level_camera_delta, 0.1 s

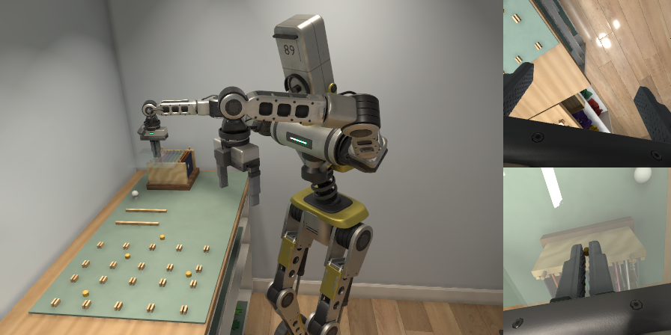R -446 653 1628, 0 100 0, -99 0 11, 6. L -49 429 822, 0 100 0, 62 0 -78, 110. Base. Camera 860, -2 41 91, 100 4 0

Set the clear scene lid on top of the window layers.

R511486549500501500494 L500500500 B500500500
